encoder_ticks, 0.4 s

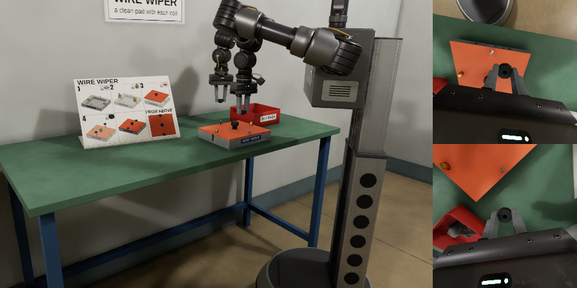R joints 112 34 -120 107 -69 12 -130, 514 -265 154, 0 -1 -100, 93 36 0, 28. L joints 108 -6 -105 111 -68 11 160, 387 -28 156, 0 1 -100, 73 68 0, 27. Torso joints 783. Base. Camera 290 1439 481, 13 -94 -31, -99 -15 2
3317,2430,687,3267,1268,2181,573,28,3281,1982,857,3308,1269,2179,3863,27,783,0,0,2048

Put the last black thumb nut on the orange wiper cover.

3307,2327,698,3277,1298,2186,363,0,3266,1920,867,3300,1269,2164,3998,0,783,0,0,2048
